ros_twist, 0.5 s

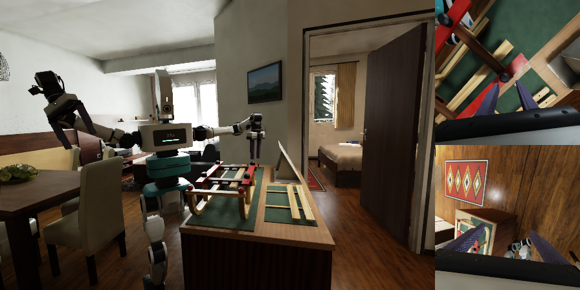R 407 -435 445, 26 32 -91, -60 -69 -42, 128. L 347 497 232, -1 -6 -100, -15 99 -5, 47. Base. Camera 1359 -335 504, -87 47 -14, 48 87 -5

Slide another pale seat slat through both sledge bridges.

right_twist: {linear: {x: 0.000, y: 0.000, z: 0.000}, angular: {x: 0.00, y: 0.00, z: 0.00}}
right_gripper: {position: 0.128}
left_twist: {linear: {x: 0.084, y: 0.013, z: -0.040}, angular: {x: -0.05, y: -0.02, z: 0.72}}
left_gripper: {position: 0.047}
cmd_vel: {linear: {x: 0.000, y: 0.000}, angular: {z: 0.000}}
